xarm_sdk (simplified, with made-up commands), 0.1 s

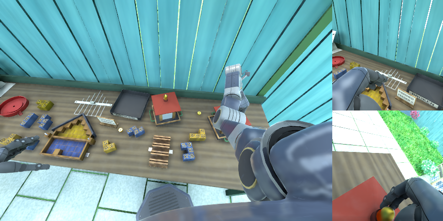R 411 -552 1020, 0 -1 -100, -97 -25 0, 16, tips 14 29 124, 24 61 125, 6 61 125, -10 43 56, -22 42 51. L 368 343 1207, 35 -59 -73, -92 -37 -14, 96, tips 15 12 123, 21 -106 124, 4 -106 125, -13 -107 122, -28 -104 102. Base. Head -18 54. Camera 103 -23 1652, 55 -18 -81, -30 -95 0
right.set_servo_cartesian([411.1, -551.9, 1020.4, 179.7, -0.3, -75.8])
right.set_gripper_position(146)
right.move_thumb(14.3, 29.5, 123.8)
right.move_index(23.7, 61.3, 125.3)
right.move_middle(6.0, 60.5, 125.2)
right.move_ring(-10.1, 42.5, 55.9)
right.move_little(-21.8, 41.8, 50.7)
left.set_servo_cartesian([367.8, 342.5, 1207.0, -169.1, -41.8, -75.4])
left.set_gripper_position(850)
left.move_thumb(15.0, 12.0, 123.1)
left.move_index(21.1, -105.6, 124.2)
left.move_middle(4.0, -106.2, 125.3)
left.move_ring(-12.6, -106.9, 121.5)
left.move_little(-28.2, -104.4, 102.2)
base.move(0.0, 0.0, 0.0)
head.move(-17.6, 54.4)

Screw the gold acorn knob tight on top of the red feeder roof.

right.set_servo_cartesian([412.1, -552.2, 1021.1, 179.9, 0.0, -75.1])
right.set_gripper_position(13)
right.move_thumb(17.8, 42.1, 120.3)
right.move_index(22.8, 53.8, 123.4)
right.move_middle(6.0, 55.5, 123.0)
right.move_ring(-10.3, 42.8, 55.9)
right.move_little(-21.3, 41.7, 51.1)
left.set_servo_cartesian([367.7, 342.9, 1207.0, -169.1, -41.9, -75.4])
base.move(0.0, -0.1, 0.0)
head.move(-17.5, 54.4)
